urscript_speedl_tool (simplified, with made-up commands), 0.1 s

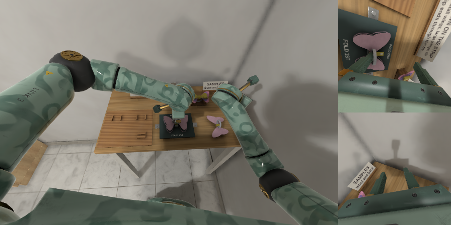R 325 422 407, 66 54 53, 62 1 -78, 48. L 33 487 384, -2 89 46, -5 -47 88, 110. Base. Head 7 53. Camera 559, 0 80 60, 100 0 0

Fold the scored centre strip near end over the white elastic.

right: speedl(in_tool([0.000, 0.000, 0.000, 0.00, 0.00, 0.00]), a=5)
right: rq_move(143)
left: speedl(in_tool([0.000, -0.001, 0.012, 0.00, 0.00, 0.00]), a=5)
left: rq_move(0)
set_base([0.000, 0.000, 0.00])
set_head([0.00, 0.00])
